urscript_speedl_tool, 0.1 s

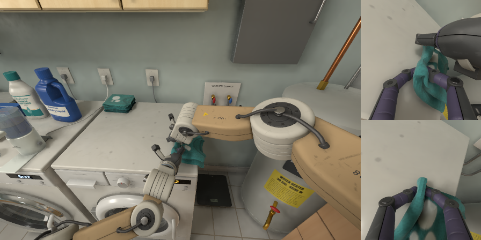R -16 460 508, -11 71 69, 90 -22 37, 3, tips 0 -11 145, 0 8 145. L -19 465 413, 15 46 88, 76 -62 20, 3, tips 0 12 145, 0 -8 145. Base. Head -3 36. Camera 493, 0 58 81, 100 0 0

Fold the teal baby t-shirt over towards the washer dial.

speedl(in_tool([-0.004, 0.009, -0.001, 0.00, 0.00, 0.00]), a=5) # right
rq_move(255) # right
set_thumb([0.000, 0.000, 0.000]) # right
set_index([0.000, 0.000, 0.000]) # right
speedl(in_tool([-0.005, 0.007, 0.001, 0.00, 0.00, 0.00]), a=5) # left
rq_move(255) # left
set_thumb([0.000, 0.000, 0.000]) # left
set_index([0.000, 0.000, 0.000]) # left
set_base([0.001, 0.017, 0.00])
set_head([0.00, 0.00])
